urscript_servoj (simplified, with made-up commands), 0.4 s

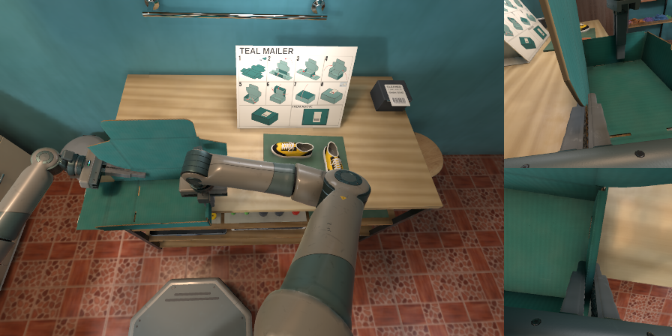R joints 56 34 -84 115 58 -89 79, 470 -125 32, 1 0 -100, 1 -100 0, 9. L joints 21 27 -24 81 101 -74 98, 569 101 56, 1 -94 -35, -100 -1 1, 3. Torso joints 764. Base. Camera 190 -222 830, 45 -5 -89, -3 -100 4
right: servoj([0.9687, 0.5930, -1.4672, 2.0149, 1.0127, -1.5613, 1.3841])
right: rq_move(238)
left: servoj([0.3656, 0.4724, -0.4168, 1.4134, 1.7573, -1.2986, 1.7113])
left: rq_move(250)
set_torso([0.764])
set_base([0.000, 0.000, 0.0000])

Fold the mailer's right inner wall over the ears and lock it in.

right: servoj([0.9461, 0.5838, -1.4754, 1.9786, 0.9944, -1.5378, 1.3743])
right: rq_move(242)
left: servoj([0.3738, 0.4711, -0.4155, 1.3928, 1.7669, -1.3153, 1.6882])
left: rq_move(253)
set_base([0.000, 0.000, -0.0004])
